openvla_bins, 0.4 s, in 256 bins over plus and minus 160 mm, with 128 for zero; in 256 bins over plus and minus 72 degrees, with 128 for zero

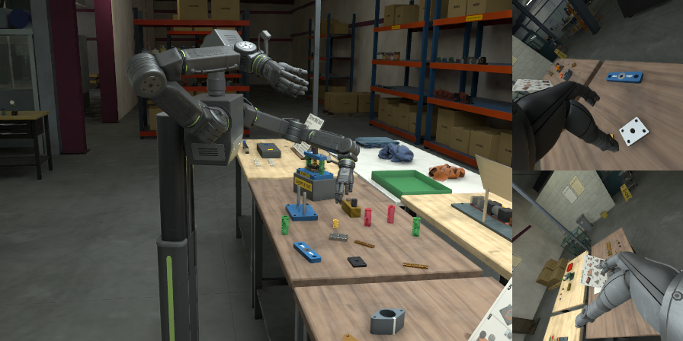R 133 -255 1389, 97 23 6, -7 51 -86, 81, tips 13 -10 103, 18 89 104, 3 90 105, -11 90 102, -24 88 86. L 323 106 1931, 0 97 23, 29 -22 93, 75, tips 13 6 104, 20 -81 105, 5 -84 105, -8 -34 56, -18 -33 50. Base. Camera 714, 0 -97 -23

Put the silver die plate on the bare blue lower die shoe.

128 128 128 128 128 128 255 128 128 128 128 128 128 128 128 128 128 128 128 128 128 128 127 191 143 129 128 128 173 128 118 128 128 133 128 128 133 128 128 128 126 128 128 127 128 128 128
